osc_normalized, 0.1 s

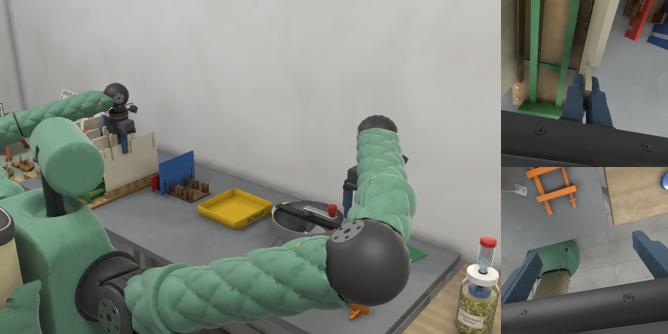R 578 -460 1118, 0 0 -100, 0 -100 0, 110. L 652 622 994, 4 0 -100, 4 -100 0, 6. Base. Camera -448 -1044 1736, 67 63 -39, 68 -73 -1

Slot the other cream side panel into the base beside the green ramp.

[0.003, 0.001, -0.001, 0.000, 0.000, 0.000, -1.00, 0.011, 0.002, -0.019, -0.001, 0.017, -0.001, 1.00, 0.000, 0.000, 0.000]
